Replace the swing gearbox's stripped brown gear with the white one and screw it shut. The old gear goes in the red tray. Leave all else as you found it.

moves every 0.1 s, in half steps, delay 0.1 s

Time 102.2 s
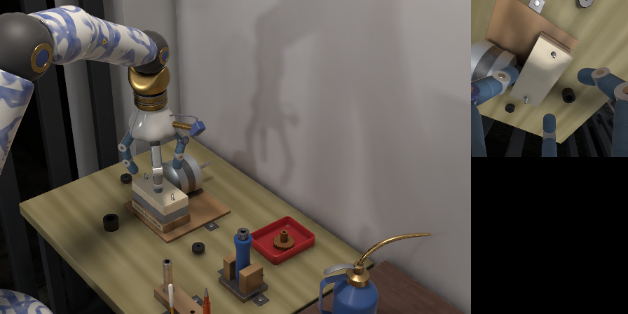C533 R462704554500600500423501436074t500453647i537522647m462522647e424610488

R560498433498494501500t500512500i490494500m511494500
R560530433500496500500t500512500i491494500m510494500
R554554440500496500500t500503499i497498499m504498499
R545568449500494500500t500507498i491495497m509495497
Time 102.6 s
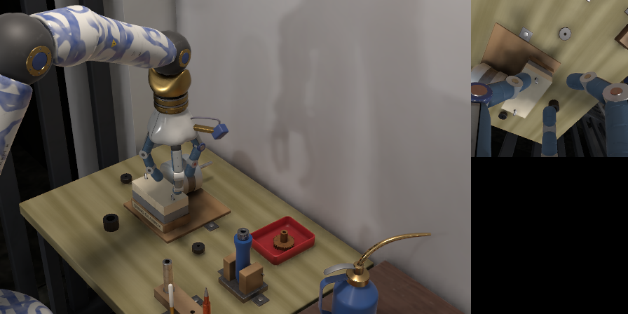C533 R473702542500600500426500433045t500469647i526515647m474515647e427608482

R533576461500494500500t500502500i499500500m501500500e546520490
R524576471500494500500t500505499i495497499m505497499e548524489
R514560483t500500501i501501501m499501501e536522497
R507542492499498498500t500501500i498499500m502499500e521514502
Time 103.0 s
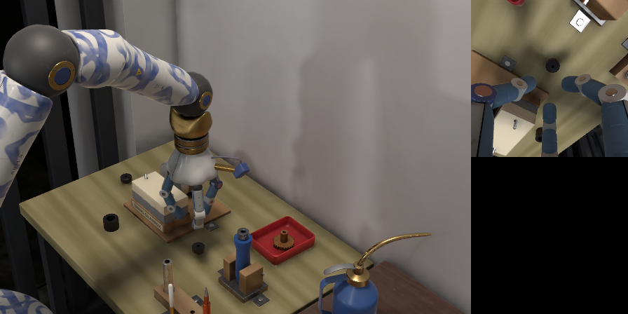C533 R480717533500600500428500430035t500474646i521512646m479512646e436612480

R504520498t500506498i493496497m508495497
Rt500500501i502501501m498501501
hold
Rt500497501i505503502
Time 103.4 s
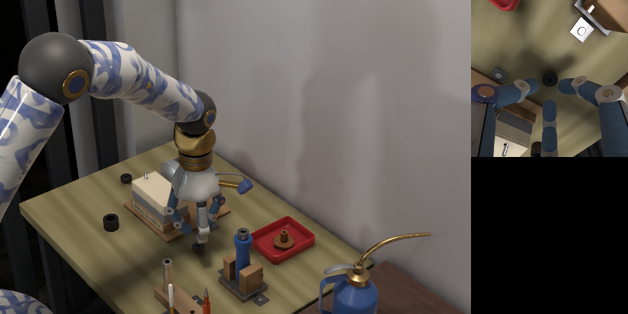C533 R481723532500600500429500430026t500477645i518510644m483510645e439614480

Rt500499500
R499506498
R499514498e512506497
R499526498e522512495
